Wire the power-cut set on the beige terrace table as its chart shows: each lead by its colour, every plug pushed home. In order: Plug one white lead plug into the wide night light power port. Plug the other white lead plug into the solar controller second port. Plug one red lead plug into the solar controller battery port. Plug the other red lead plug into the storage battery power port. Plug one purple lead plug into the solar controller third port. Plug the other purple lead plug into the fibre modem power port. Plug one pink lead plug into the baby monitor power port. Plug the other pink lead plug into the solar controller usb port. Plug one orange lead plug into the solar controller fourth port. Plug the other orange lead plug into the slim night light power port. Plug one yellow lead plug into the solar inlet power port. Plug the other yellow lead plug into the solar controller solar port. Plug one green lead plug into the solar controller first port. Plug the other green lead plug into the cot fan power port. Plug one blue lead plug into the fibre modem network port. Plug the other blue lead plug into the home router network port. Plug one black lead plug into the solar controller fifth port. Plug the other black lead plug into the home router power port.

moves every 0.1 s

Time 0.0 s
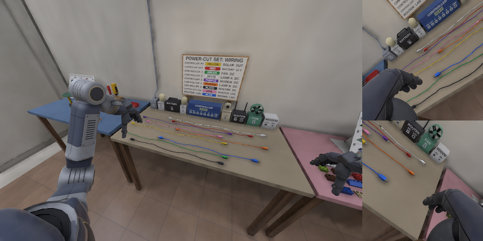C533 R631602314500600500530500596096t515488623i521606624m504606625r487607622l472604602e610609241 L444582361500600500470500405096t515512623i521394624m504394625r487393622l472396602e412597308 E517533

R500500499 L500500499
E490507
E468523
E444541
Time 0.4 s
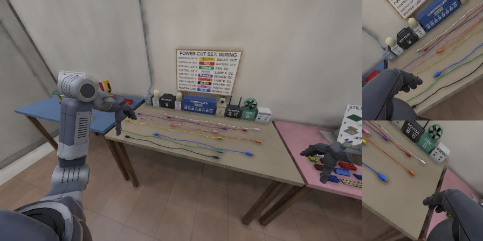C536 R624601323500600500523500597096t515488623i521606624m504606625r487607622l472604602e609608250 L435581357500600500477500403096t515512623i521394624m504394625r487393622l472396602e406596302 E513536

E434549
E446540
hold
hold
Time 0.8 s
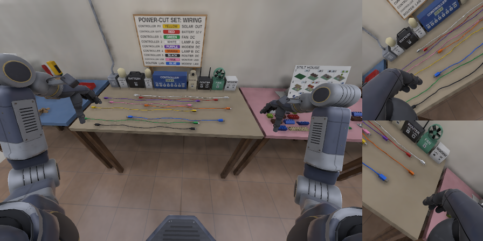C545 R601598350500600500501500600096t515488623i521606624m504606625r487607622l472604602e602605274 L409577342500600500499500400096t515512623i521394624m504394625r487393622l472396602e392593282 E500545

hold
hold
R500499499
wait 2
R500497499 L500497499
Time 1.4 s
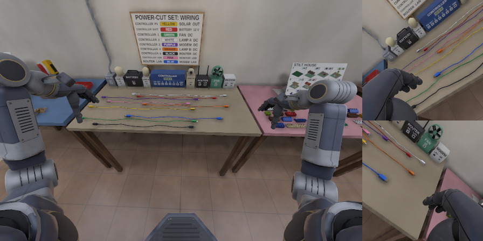C546 R600598351500600500500500600096t515488623i521606624m504606625r487607622l472604602e601605275 L408577342500600500499500400096t515512623i521394624m504394625r487393622l472396602e392592282 E500546

R500491499e500491500 L500490499e500491500
R500482499e500483500 L500482499e500482500
R500476499e500477501 L500476498e500477501
R500474498e501476502 L500474498e499476502
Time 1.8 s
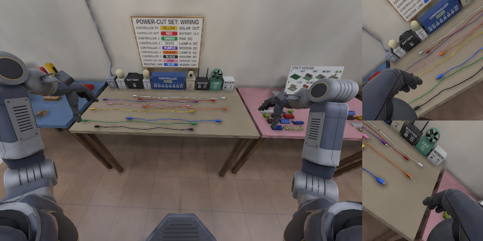C546 R600596351500600500500500600096t515488623i521606624m504606625r487607622l472604602e602605276 L408576342500600500500500400096t515512623i521394624m504394625r487393622l472396602e392593282 E500546

R500476499e501478501 L500476499e500477501
R500478499e500479500 L500479499e500479500
R500480499e499480500 L500480499e500480499
R500482499e499481499 L500482499e501482499
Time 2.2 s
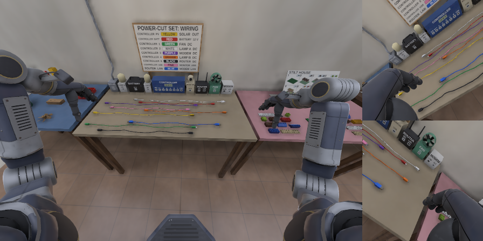C546 R600596351500600500500500600096t515488623i521606624m504606625r487607622l472604602e602605276 L408575342500600500499500400096t515512623i521394624m504394625r487393622l472396602e391592282 E500546

R499488499e498486497 L500488499e501487497
R500495499
hold
hold
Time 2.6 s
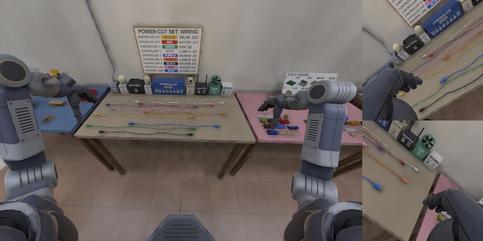C546 R600598351500600500500500600096t515488623i521606624m504606625r487607622l472604602e601605275 L408577342500600500499500400096t515512623i521394624m504394625r487393622l472396602e392592281 E500546

hold
hold
hold
Li499500500m500513500r500505501
Li496500500m500539491r500528499l501515506
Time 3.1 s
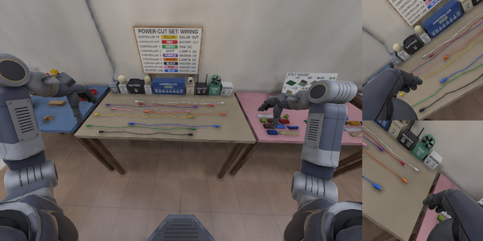C546 R600598351500600500500500600096t515488623i521606624m504606625r487607622l472604602e601605275 L408577342500600500499500400096t515512623i521394624m504401625r488396622l472396602e392592282 E500546

Li495500500m501557468r501560478l505546502
Li495500500m502547453r502559452l507564478
Lm502524459r503536447l506548454
Lr502509466l503521458
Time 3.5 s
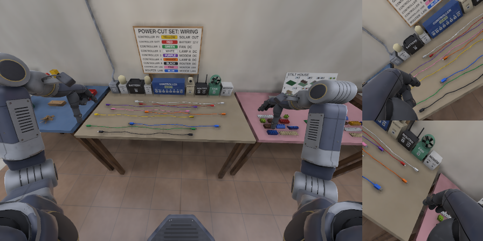C546 R600598351500600500500500600096t515488623i521606624m504606625r487607622l472604602e601605275 L408577342500600500500500400072t515512623i515395624m506456578r490460573l478463574e392592282 E500546

Ll500500478
Lr500499497l500499493
Ll500499497
Lr500500499l501500498
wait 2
Ri499500500m500490500r500497501
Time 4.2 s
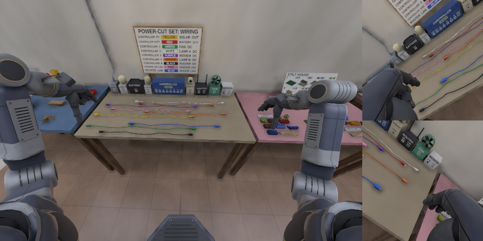C546 R600598351500600500500500600096t515488623i521606624m504606625r487607622l472604602e601605275 L408577342500600500499500400072t515512623i515395624m506457575r490460566l479461560e392592282 E500546

Ri497500500m500466493r500476499l501488505
Ri495500500m501445471r501442481l505457504
Ri495500500m502450457r502439455l507437481
Rm502472461r502461450l505449456
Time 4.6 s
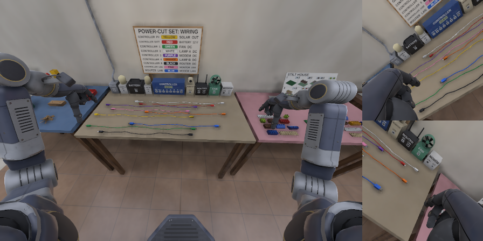C546 R600598351500600500500500600075t515488623i517605624m505552600r488551604l476562606e601605275 L408577342500600500499500400072t515512623i515395624m506457575r490460566l479461560e392592282 E500546

Rm501491479l503476457
Rm501498492r501499488
Rm500500494l500501491
Rr501500498l500501497
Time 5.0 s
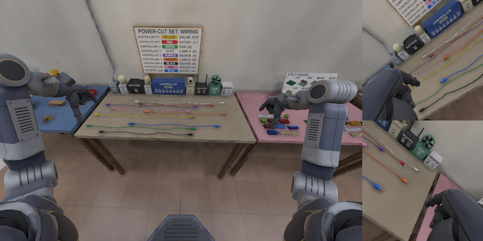C546 R600598351500600500500500600072t515488623i515605624m506543577r490540570l479538562e601605275 L408577342500600500499500400072t515512623i515395624m506457575r490460566l479461560e392592282 E500546

Rr500500498l500501497
Rr500501496
hold
Rr500500498
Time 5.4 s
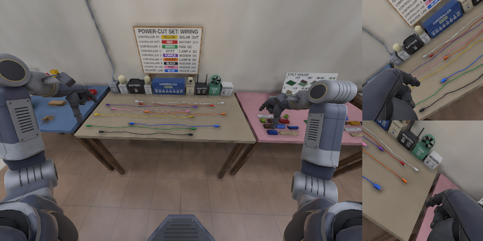C546 R600598351500600500500500600072t515488623i515605624m506544574r490541566l478539560e601605275 L408577342500600500499500400072t515512623i515395624m506457575r490460566l479461560e392592282 E500546

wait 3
R500500498t500501500i500498501 L500500498t500499500i500502501
R499500493501503503500t500509502i500485502 L499503494501497497500t500491502i500515502e496504491
R499501487503506507500t500511501i500483501 L497507489503494493500t500489501i500517501e494510482
R499501480504508510500t500515501 L496511484504492490500t500485501e495516475
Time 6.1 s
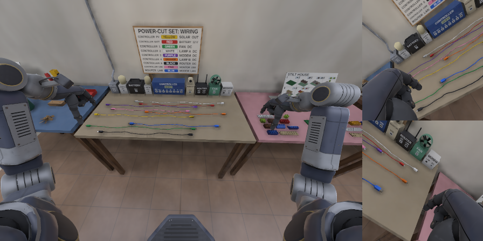C546 R600598348495600502505498600058t515495624i515592626m506544574r490540566l478539559e600607273 L407578340505600502504502400058t515505624i515408626m506457575r490460566l479461560e390594277 E500546

R499501476504510512500t500512500i500490500 L496513482504490488500t500488500i500510500e497520471
R500502475504511513500t500511500i500487500 L496515481504489487500t500489500i500513500e500523468
R499504475504511514500t500512500i500487500 L497516481505489486500t500488500i500513500e503525466
R499504474505511514500t500511500i500488500 L497515481505489486500t500489500i500512500e507525466
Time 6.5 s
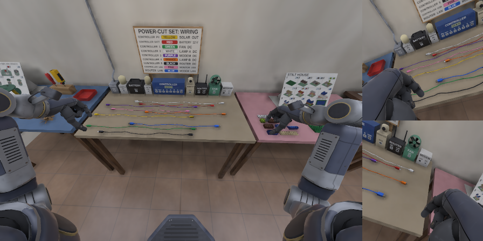C546 R598599338477597511521494598036t515509625i515578625m506544574r490540566l478539559e596615266 L407585333523597511520506402036t515491625i515423625m506457575r490460566l479461560e390604264 E500546

R499503474505511514500t500510500i500488500 L496515480505489486500t500490500i500512500e514527471
R498503474504511514500t500509500i500496500 L496516479505489486500t500491500i500505500e521529475
R498503474504511514500t500509500i500495500 L497516480504489486500t500491500i500506500
R499503474504511513500t500503500i500499500 L497516480504489487500t500497500i500501500
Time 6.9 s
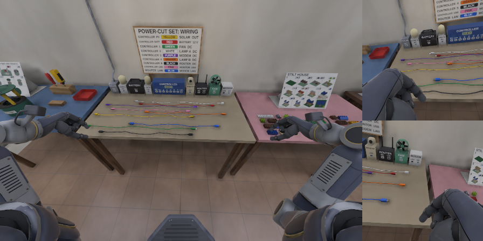C546 R597600328460589523539493592020t515521625i515569625m506544574r490540566l478539559e588623259 L406591325540589523538507408019t515479625i515432625m506457575r490460566l479461560e398616252 E500546

R499504474504511513500t501505499i501489498m500500499r500500499l501500499 L496516480505489487500t500494499i501511498m500500499r500500499l500500499
R498504475505511513500t500503500i500498500m500500501r499500500l501500500 L496516481505489487500t500497500i500501500m500499500r501500500
R498503476505510513500t500507499i500494499m500499500r500500499 L497515481504490487500t500494499i500506499m500500499r500500499
R499503479503508511500t501517496i502487496m500500498r500501498l500501498 L498513484503491489500t501485496i502512496m500500497r500500498l500499498
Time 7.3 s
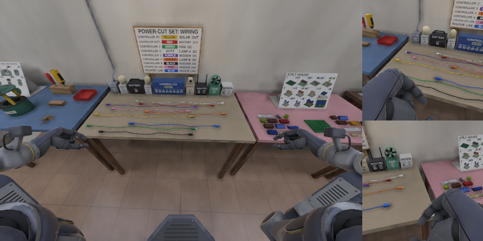C546 R596601318449578537555496583012t516526624i516564625m506543574r490540566l479539559e578630252 L405598317552577537554504416012t515474624i515437625m506456574r491460566l479461559e414627245 E500546

R499503483502507509500t500502500i500499500m500501500r500501500l500500501 L498511487503493491500t500499500i500498500m499500500r499500500l500500501
R499502487502505507500i499506501m500500501r500500501l500500501 L499509490502495494500m500500501r500500501
R499502491502504505500t499492502m500500502 L499506493501496496500i498490503m500500502l500500501
R499501495 L499503496500498497500
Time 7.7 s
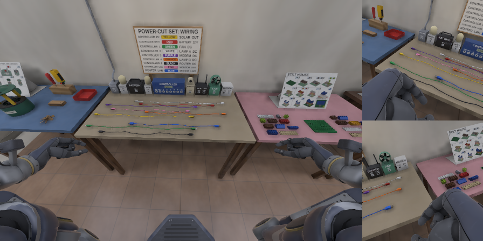C546 R595602312444570544562500578009t515529624i516564625m506544574r490540566l479539560e572632248 L404601313556570544561501421010t515472624i516436625m506456574r490460566l478461560e424631242 E500546

R500500498
L500500499500500500500l501500500
hold
R501501499t500502500i500499500
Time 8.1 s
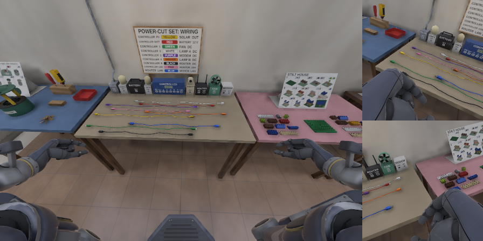C546 R595602312444570545563500578012t515528624i515565625m506544575r490540566l479539560e571632248 L404602313556570544562500421012t515473624i515435626m506456574r490460566l479461559e424631242 E500546

R509507498t500506499i500496499m500500499r500500499l500500499 L500500500
R519515497499501500500t500502500i500499500m500500499r500500499l501500500
R528521496499501499500t500506499i500496499l500500499
R534525495498501498500t500498501i500501501m500500501r500500501l500500501
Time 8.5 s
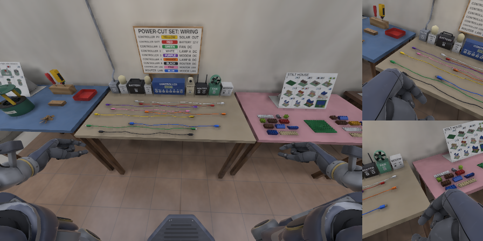C546 R603608311445571544563500578007t515532624i516563625m506544574r490540566l479539559e571632248 L404602313556570544562500421012t515473624i515435626m506456574r490460566l479461559e424631242 E500546

R538528494498501497500t500504499i500497499m500500499r500500499l500500499
R540528494498501497500t500497501i500502501m500500501r500500501l500500501
R540529494497501497500
R540528494497502496500m500500501
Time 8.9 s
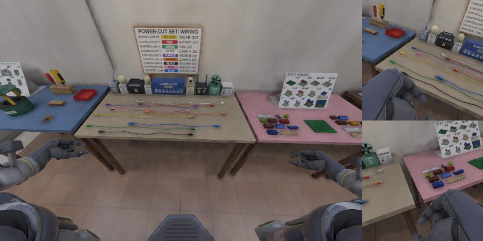C546 R617618309447574543564501577006t515532624i516563625m506544574r490540566l478539559e574631247 L404602313556570544562500421012t515473624i515435626m506456574r490460566l479461559e424631242 E500546

R539528494497502496500
R538529494497502496500t500499500e512495497
R537529494497502496500e512495496
R534528494498502496500
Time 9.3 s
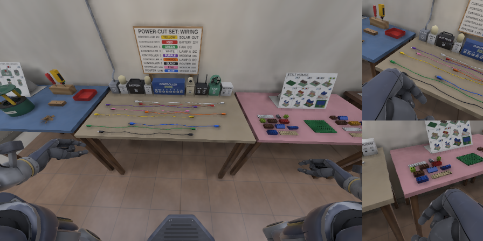C546 R637633306453579540566501576009t515530625i516564626m506544574r490540567l478539560e580629247 L404602313556570544562500421012t515473624i515435626m506456574r490460566l479461559e424631242 E500546

R527525496498501497500
R520521497498501497500
R514517498
R508514498499501499500
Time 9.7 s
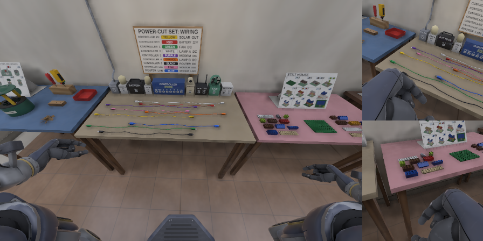C546 R647643304456581539566500575009t515530625i516564626m506544574r490540567l478539560e583628247 L404602313556570544562500421012t515473624i515435626m506456574r490460566l479461559e424631242 E500546

R503508499499501499500
hold
hold
hold
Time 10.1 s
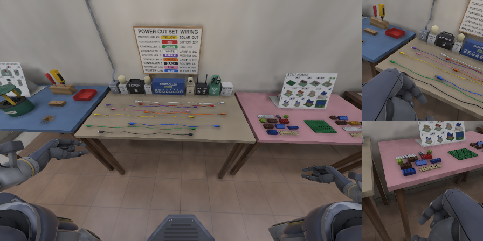C546 R647645304457582538567500574009t515530625i516564626m506544574r490540567l478539560e583628247 L404602313556570544562500421012t515473624i515435626m506456574r490460566l479461559e424631242 E500546

R500500499
B503502502
B508506506
B513510511
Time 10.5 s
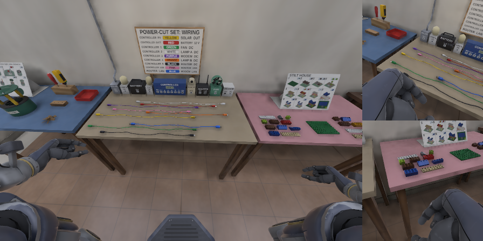C545 R647645304457582538567500574009t515530625i516564626m506544574r490540567l478539560e583628246 L404602313556570544562500421012t515473624i515435626m506456574r490460566l479461559e424631242 E500546

B518514515
B523518519
B528523523
B533526527
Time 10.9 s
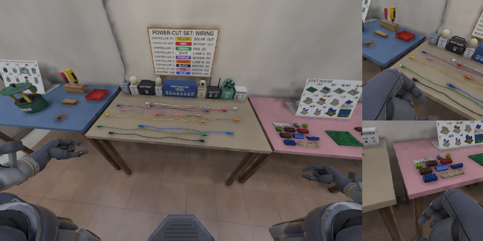C545 R647645304457582538567500574009t515530625i516564626m506544574r490540567l478539560e584628245 L404602313556570544562500421012t515473624i515435626m506456574r490460566l479461559e425631241 E500546

B537529531
B541533534
B544536537
B547538540
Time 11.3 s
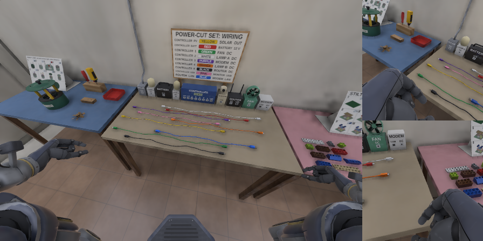C546 R647645304457582538567500574009t515530625i516564626m506544574r490540567l478539560e585628243 L404602313556570544562500421012t515473624i515435626m506456574r490460566l479461559e426631241 E500546

B549541542
B552543543
B554544545
B555545547
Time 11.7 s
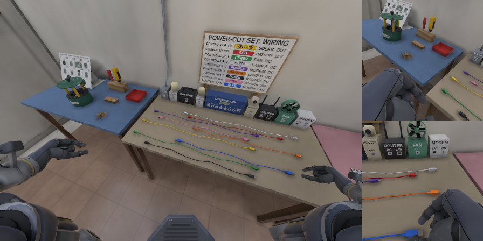C546 R647645304457582538567500574009t515530625i516564626m506544574r490540567l478539560e585628242 L404602313556570544562500421012t515473624i515435626m506456574r490460566l479461559e427631240 E500546

B555546547
B555546547
B555546547
B555545546
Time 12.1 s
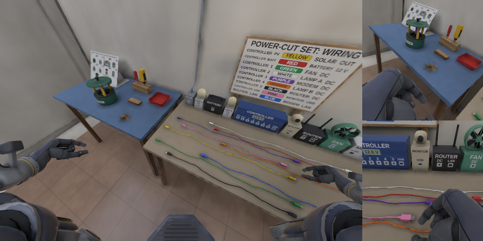C546 R647645304457582538567501574009t515530625i516564626m506544574r490540567l478539560e586628242 L404602313556570544562500421012t515473624i515435626m506456574r490460566l479461559e427631240 E500546

B554544545
B552543544
B550541542
B547538540
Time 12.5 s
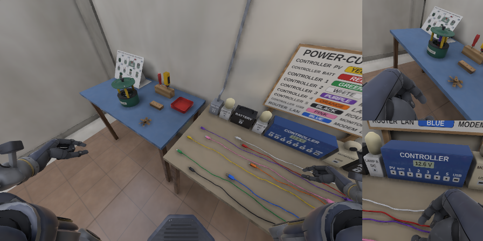C546 R648645304457582538567501574009t515530625i516564626m506544574r490540567l478539560e585628243 L404602313556570544562500421012t515473624i515435626m506456574r490460566l479461559e427631240 E500546

B544536537
B541533534
B537530531
B533526528
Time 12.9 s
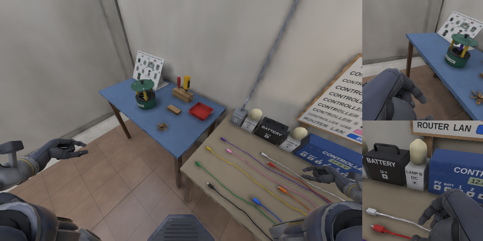C546 R648645304457582538567501574009t515530625i516564626m506544574r490540567l478539560e585628244 L404602313556570544562500421012t515473624i515435626m506456574r490460566l479461559e426631241 E500546

B529522524
B524518520
B518515515
B513511511
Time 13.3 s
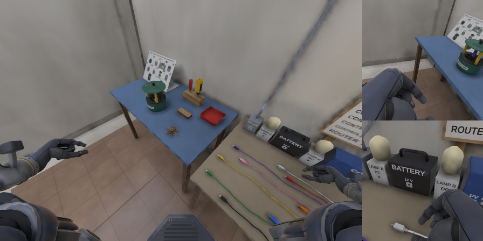C546 R648645304457582538567501574009t515530625i516564626m506544574r490540567l478539560e584628245 L404602313556570544562500421012t515473624i515435626m506456574r490460566l479461559e425631241 E500546

B508506507
hold
hold
hold
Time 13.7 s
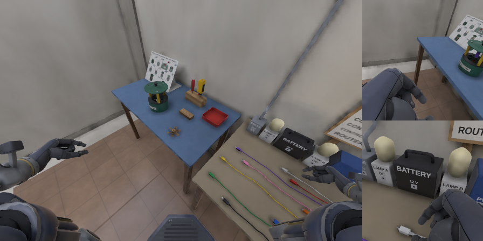C546 R647645304457582538567500574009t515530625i516564626m506544574r490540567l478539560e582628247 L404602313556570544562500421012t515473624i515435626m506456574r490460566l479461559e424631242 E500546

hold
hold
hold
hold
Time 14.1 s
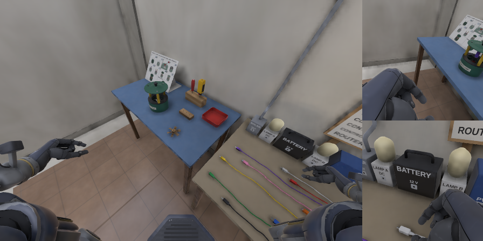C546 R648645304457582538567500574009t515530625i516564626m506544574r490540567l478539560e583628247 L404602313556570544562500421012t515473624i515435626m506456574r490460566l479461559e424631242 E500546

R500501500
R496507506500502500500
R493514513500505500500
R491519518500506499500
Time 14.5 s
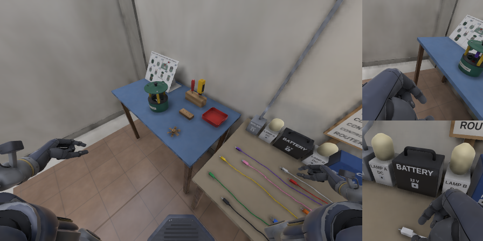C546 R646649308459582540570501571009t515530625i516564626m506544574r490540567l478539560e580629247 L404602313556570544562500421012t515473624i515435626m506456574r490460566l479461559e424631242 E500546

R491521518500506499500
R493520513500505500500
R496517508
R498514504
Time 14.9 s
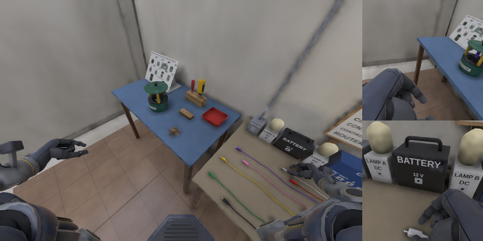C546 R643658314461582542574500567009t515530625i516564626m506544574r490540567l478539560e574631248 L404602313556570544562500421012t515473624i515435626m506456574r490460566l479461559e424631242 E500546

R499510501
R499505499
R500501499
hold
R500500500
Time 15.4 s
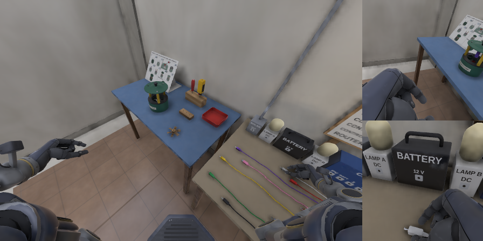C546 R643660314461582542574500567009t515530625i516564626m506544574r490540567l478539560e574631248 L404602313556570544562500421012t515473624i515435626m506456574r490460566l479461559e424631242 E500546

hold
R500501500
R500502499
R500502499
R500502499
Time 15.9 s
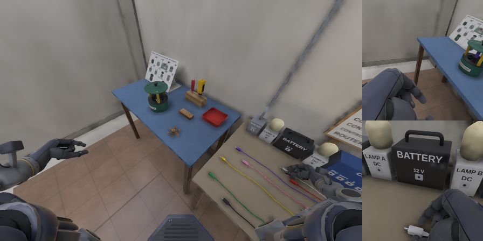C546 R643661314461582542574500567009t515530625i516564626m506544574r490540567l478539560e573631248 L404602313556570544562500421012t515473624i515435626m506456574r490460566l479461559e424631242 E500546

R500502500
R500503500
hold
R500502499
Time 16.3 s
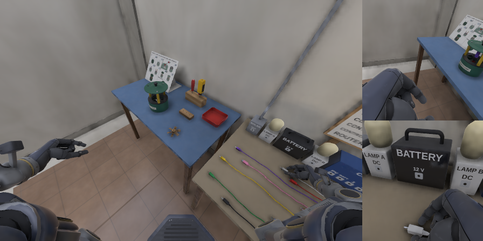C546 R643662314461582542574500567009t515530625i516564626m506544574r490540567l478539560e573631248 L404602313556570544562500421012t515473624i515435626m506456574r490460566l479461559e424631242 E500546

R500502499
R500503499
R499502500
R499502500
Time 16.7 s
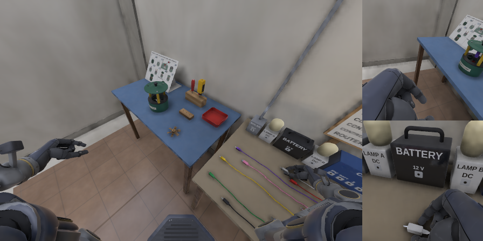C546 R643663314461582542574500567009t515530625i516564626m506544574r490540567l478539560e573631248 L404602313556570544562500421012t515473624i515435626m506456574r490460566l479461559e424631242 E500546

R500502500
R500502499
R500502499
R500503499
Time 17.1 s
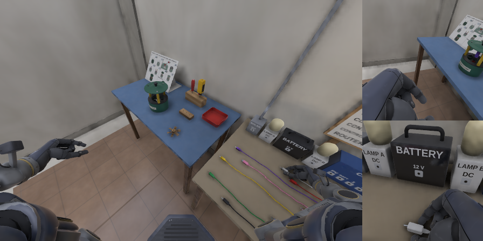C546 R643663314461582542574500567009t516530625i516564626m506544574r490540567l478539560e573632248 L404602313556570544562500421012t515473624i515435626m506456574r490460566l479461559e424631242 E500546

R500504500
R500505500i499500500
R500500500t498500500
hold
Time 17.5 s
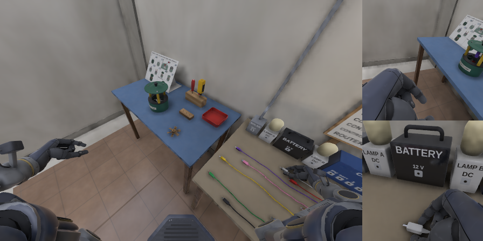C546 R644663314461582542574500567009t516529625i515564625m506544574r490540567l478539560e574631248 L404602313556570544562500421012t515473624i515435626m506456574r490460566l479461559e424631242 E500546

hold
hold
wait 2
R499501501t499506500i501494500
R499501502
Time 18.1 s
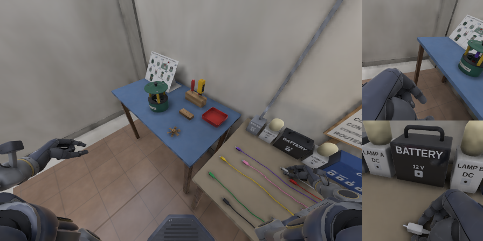C546 R643663314461582542574500567006t516531625i515561626m506544574r490540567l478539560e573631248 L404602313556570544562500421012t515473624i515435626m506456574r490460566l479461559e424631242 E500546

R499501502i501494500
Rt499506500i500494500
Rt500506498i501495498r500500499l501500499
Rt501513495i502488495m500500497r500500497l501500498
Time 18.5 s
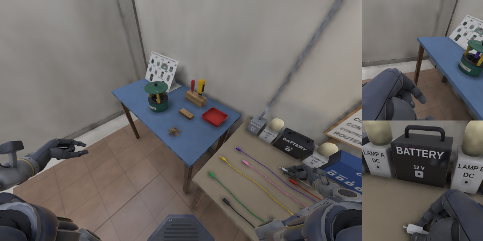C546 R643663314461582542574500567002t516534625i516558626m506544574r490540566l479539560e573631248 L404602313556570544562500421012t515473624i515435626m506456574r490460566l479461559e424631242 E500546

Rt501520492i503482492l501500497
Rt501521492i503481492m500500497r500500497
R500499500m500500497r500500497l501500497
R499491501t501519493i503482493m500500497r500500497
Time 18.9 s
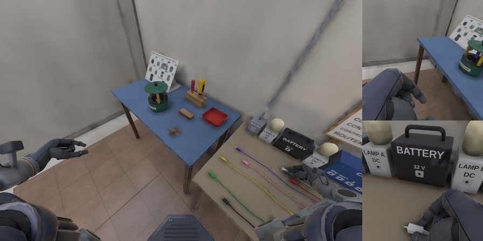C546 R643663314461582542574501567001t516535624i516557625m507544570r490540562l479539556e573631248 L404602313556570544562500421012t515473624i515435626m506456574r490460566l479461559e424631242 E500546

R498482502501501500500t500513496i502488496m500500497r500500497l500500498
R494477506501507500500t500508498i501493498m500500497r500500497l500500498
R490478512500513500500m500500497l500500498
R486481517500516500500t501508498m500500497r500501497l500501498
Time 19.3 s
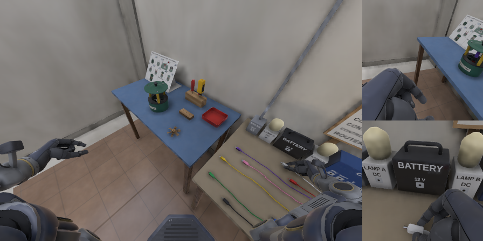C546 R640654319467582547582500557001t515535624i516558626m507544567r490540559l479539554e569633248 L404602313556570544562500421012t515473624i515435626m506456574r490460566l479461559e424631242 E500546

R483484520500518500500t501510497i502490497m500500497l500501498
R482487521500518500500t501512496i502489496m500500497
R483489521500518500500t501513496i502487495r499501499l500501499
R484491521501518500500t502515495i502485494m500501498l500501499
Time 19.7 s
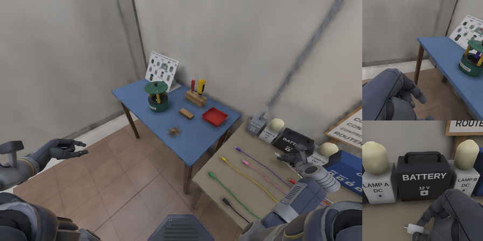C546 R633649328481582554595500533001t515535624i516558625m507544564r490541557l478541552e561634246 L404602313556570544562500421012t515473624i515435626m506456574r490460566l479461559e424631242 E500546

R484492521501519500500t502516494i503484493r500501499
R484494521500519500500t502515495i503486495r500501499l500501499
R485495521500518500500t502513496i502488496
R487496520501518500500t502514495i502486495r500501499
